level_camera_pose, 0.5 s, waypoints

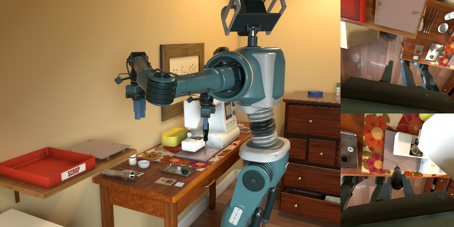R 173 432 1706, 2 96 27, 15 -26 95, 25. L -120 284 1294, 0 100 0, 51 0 86, 23. Base. Camera 1382, 0 21 98, 100 2 0
R543608676502596527515474595025 L470571573500600500551500586023 B500500500

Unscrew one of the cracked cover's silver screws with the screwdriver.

R543608677501596527595490530000
